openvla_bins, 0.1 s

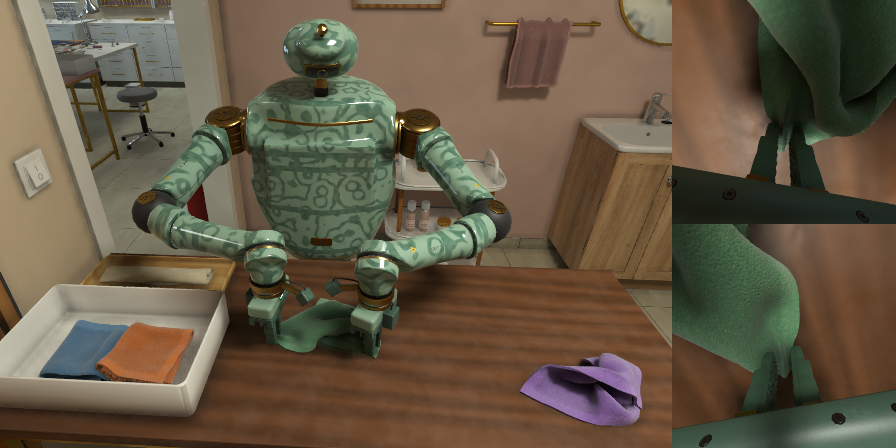R -131 232 919, 1 86 51, -22 50 -84, 16. L 74 248 891, 0 86 51, 51 -44 74, 13. Base. Camera 686, 0 -86 -51

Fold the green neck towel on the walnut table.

128 128 128 128 128 128 22 128 128 129 128 128 128 18 128 128 128
